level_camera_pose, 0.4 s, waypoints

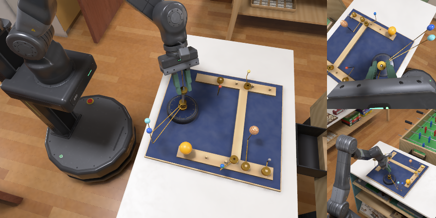R 40 608 432, 17 88 -44, -93 0 -37, 25. Camera 758, -3 86 51, 100 4 0
R510652358517588456407500463025

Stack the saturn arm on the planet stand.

R510664358517588456407500463000
